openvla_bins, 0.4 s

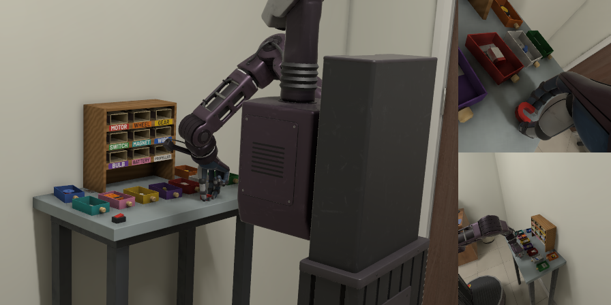R -51 105 1647, -5 98 20, 47 -16 87, 26, tips 13 19 105, 20 57 105, 5 57 106, -9 34 56, -18 33 50. Base. Camera 1297, 5 -98 -20

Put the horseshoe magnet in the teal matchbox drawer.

128 120 126 128 128 128 29 129 135 126 127 127 128 128 127 127 128 128 126 128 128 126 128 128 128
